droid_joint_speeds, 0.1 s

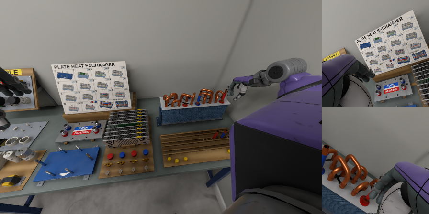R joints -16 56 52 107 59 -75 8, 333 -567 255, 4 -1 -100, 94 -34 4, 24, tips 15 27 124, 24 67 125, 6 66 125, -10 40 66. L joints 125 58 -83 127 -99 91 -111, 408 168 444, 0 0 -100, -100 0 0, 96, tips 15 12 123, 21 -106 124, 4 -106 125, -13 -107 122. Torso joints 518. Base. Head -27 44. Camera 102 -37 609, 64 -33 -70, -46 -89 0

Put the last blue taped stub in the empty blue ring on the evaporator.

[-0.28, -0.62, 0.05, 0.38, -0.23, 0.15, -0.15, 0.75, 0.000, 0.000, 0.000, 0.000, 0.000, 0.000, 0.000, 0.000, 0.000, 0.000, 0.000, 0.000, 0.00, 0.01, 0.00, 0.01, 0.00, 0.00, 0.00, 0.00, 0.000, 0.000, 0.000, 0.000, 0.000, 0.000, 0.000, 0.000, 0.000, 0.000, 0.000, 0.000, 0.000, 0.000, 0.000, 0.00, 0.00, 0.00]
